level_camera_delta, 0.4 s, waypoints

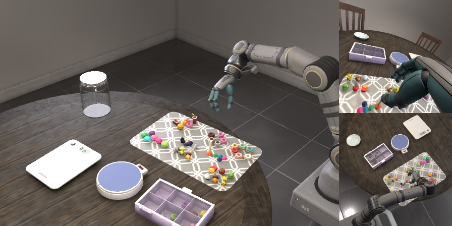R 190 733 1142, 7 90 -43, -91 -12 -39, 36, tips 13 15 104, 18 64 105, 3 65 105. Camera 923, 0 55 83, 100 -1 0

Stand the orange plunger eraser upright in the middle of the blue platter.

R487543535469524490499t500500500i500500500m500499500
